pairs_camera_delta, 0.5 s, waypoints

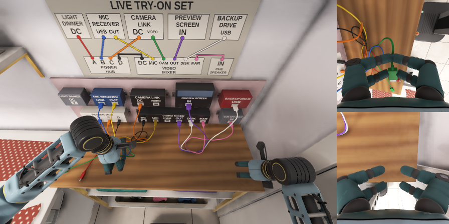R 317 230 577, 1 36 93, 100 2 -1, 26, tips 19 -21 110, 19 21 109, -19 21 109, -19 -21 109. L -179 172 544, 9 54 84, 7 84 -55, 0, tips 19 4 109, 19 -8 110, -19 -15 108, -19 15 108. Base. Head 0 49. Camera 670, 0 -66 -75

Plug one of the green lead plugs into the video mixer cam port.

R: position x=+0 y=+0 z=+0 grip=+1 thumb thumb_x=+0 thumb_y=+0 thumb_z=+0 index index_x=+0 index_y=+0 index_z=+0 middle middle_x=+0 middle_y=+0 middle_z=+0 ring ring_x=+0 ring_y=+0 ring_z=+0 | L: position x=+97 y=+20 z=+20 rotation rx=+1.8 ry=+18.3 rz=+30.4 thumb thumb_x=+0 thumb_y=-10 thumb_z=-9 index index_x=+0 index_y=+16 index_z=-15 middle middle_x=+0 middle_y=+15 middle_z=-12 ring ring_x=+0 ring_y=-14 ring_z=-11 | base forward=+0 left=+0 turn_left=+0.0
